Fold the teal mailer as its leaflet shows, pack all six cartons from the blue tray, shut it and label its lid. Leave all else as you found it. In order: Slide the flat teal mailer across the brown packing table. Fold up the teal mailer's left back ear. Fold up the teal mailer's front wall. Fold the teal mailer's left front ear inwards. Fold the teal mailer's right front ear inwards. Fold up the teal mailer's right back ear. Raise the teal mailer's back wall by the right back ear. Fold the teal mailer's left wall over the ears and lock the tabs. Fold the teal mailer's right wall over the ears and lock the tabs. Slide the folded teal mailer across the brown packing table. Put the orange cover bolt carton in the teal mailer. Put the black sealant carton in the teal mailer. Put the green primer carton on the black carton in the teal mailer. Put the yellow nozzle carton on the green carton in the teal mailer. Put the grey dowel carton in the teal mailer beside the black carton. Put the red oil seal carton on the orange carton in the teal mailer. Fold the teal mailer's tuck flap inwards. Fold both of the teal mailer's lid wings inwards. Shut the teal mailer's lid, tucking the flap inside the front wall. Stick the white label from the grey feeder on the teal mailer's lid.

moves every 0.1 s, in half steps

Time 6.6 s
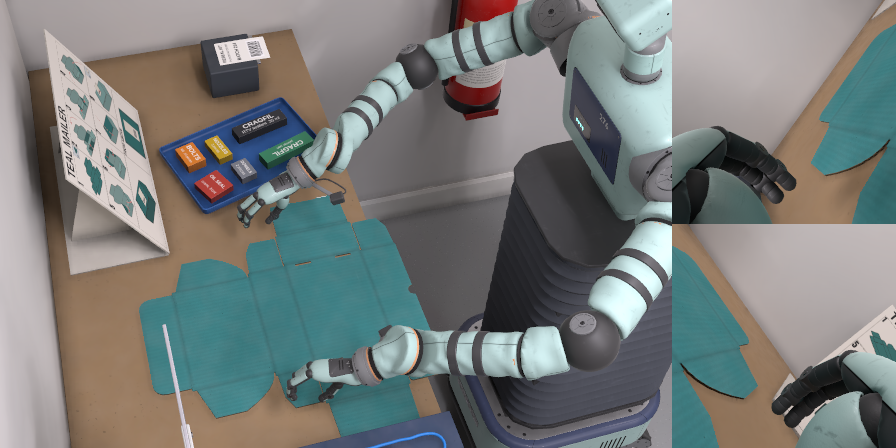C550 R471860556461591489420460455039t513513604i518565605m503566605e550823632 L498860460461591489592540504039t512486604i518435605m503435605e603800452

R500550502 L501550502
R501534504 L502534500
R503514503 L503516503
hold
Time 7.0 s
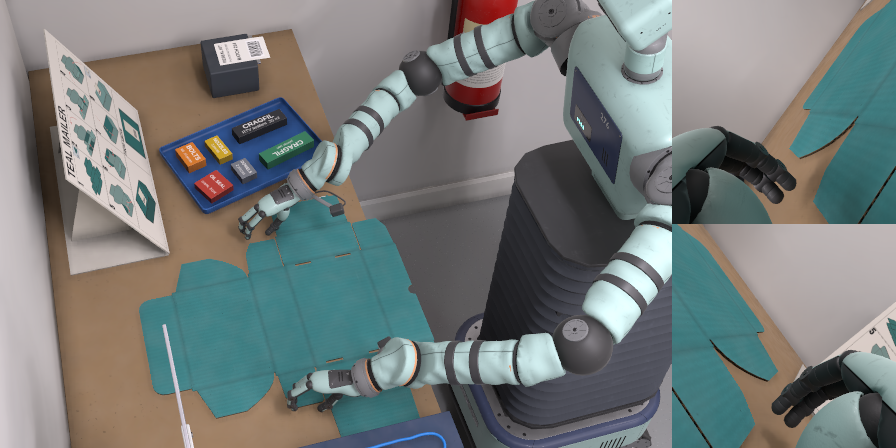C550 R471867556461591488420460456036t512517604i518565605m503566605e552826630 L499868460461591489592540504036t512483603i518435605m503435605e603806454

Rt500495501 Lt501505501
hold
R500504500t501493501 Lt501507502
R505502497t501493501 L500500508t502508502
